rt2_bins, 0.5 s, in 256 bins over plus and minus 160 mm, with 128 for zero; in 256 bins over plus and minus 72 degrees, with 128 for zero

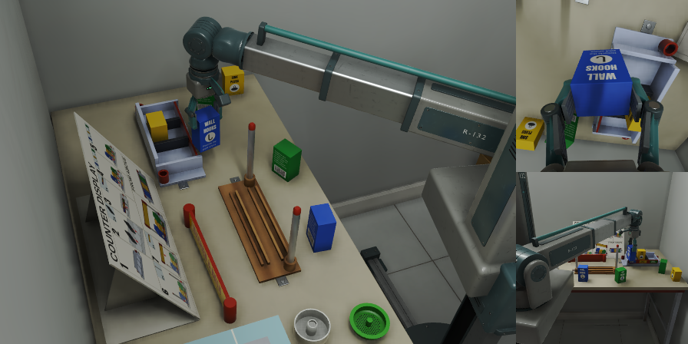R 418 685 1004, 0 0 -100, -43 90 0, 57. Base. Camera -703 764 1963, 69 -13 -71, -15 -99 4

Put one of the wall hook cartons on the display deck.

0 128 170 127 128 128 206 108 128 128 128
